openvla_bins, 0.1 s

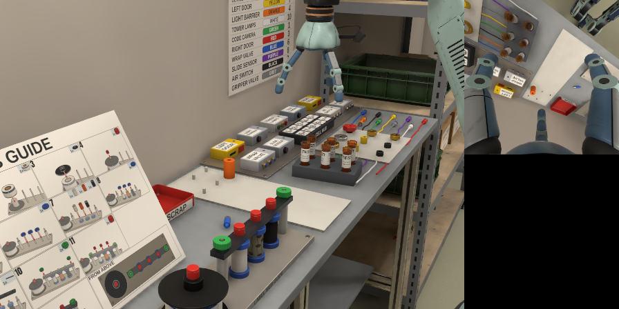R 188 -149 1243, 0 94 35, -52 30 -80, 142, tips 0 -82 147, 71 41 147, -71 41 147. Base. Camera 543, 0 -94 -35

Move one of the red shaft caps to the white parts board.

128 128 128 128 128 128 255 128 128 128 128 128 128 128 128 128 127 128 128
